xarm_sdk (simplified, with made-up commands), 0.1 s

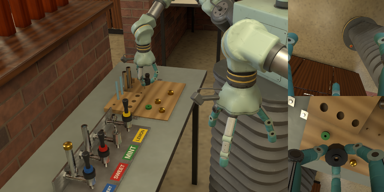R 221 -536 124, 0 0 -100, -82 -58 0, 34, tips 0 -24 146, 22 13 146, -22 13 146. L 399 213 354, 0 0 -100, 0 -100 0, 142, tips 0 82 147, 71 -41 147, -71 -41 147. Base. Camera 862 665 849, -40 -76 -51, -87 50 -6
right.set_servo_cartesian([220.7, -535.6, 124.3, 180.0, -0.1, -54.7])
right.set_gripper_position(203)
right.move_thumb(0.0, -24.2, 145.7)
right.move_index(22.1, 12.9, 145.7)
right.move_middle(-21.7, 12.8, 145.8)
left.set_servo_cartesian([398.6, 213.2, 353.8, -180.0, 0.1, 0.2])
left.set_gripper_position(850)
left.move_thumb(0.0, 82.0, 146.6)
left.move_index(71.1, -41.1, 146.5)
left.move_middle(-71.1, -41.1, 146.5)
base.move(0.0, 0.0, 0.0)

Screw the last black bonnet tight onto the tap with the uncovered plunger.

right.set_servo_cartesian([267.1, -497.8, 151.8, 180.0, -0.1, -48.2])
right.set_gripper_position(116)
right.move_thumb(0.0, -0.3, 133.4)
right.move_index(-8.5, -5.4, 125.6)
right.move_middle(9.1, -4.5, 125.8)
left.set_servo_cartesian([399.1, 213.3, 353.7, -180.1, 0.1, 0.2])
base.move(0.1, 0.2, 0.0)
